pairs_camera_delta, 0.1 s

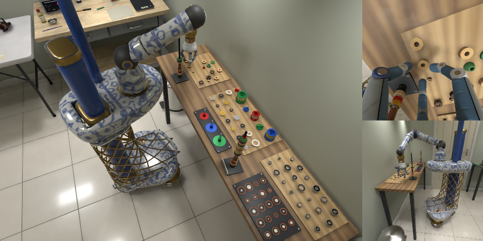R 53 -389 1429, 0 59 80, 91 34 -25, 39, tips 0 -32 146, 22 13 146, -22 13 146. Base. Camera 1760, -1 -59 -81

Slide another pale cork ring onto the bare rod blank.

position x=+0 y=+0 z=+0 rotation rx=+0.0 ry=+0.0 rz=-0.1 grip=-6 thumb thumb_x=+0 thumb_y=+6 thumb_z=-1 index index_x=-4 index_y=-2 index_z=-2 middle middle_x=+4 middle_y=-2 middle_z=-2 | base forward=+0 left=+0 turn_left=+0.0
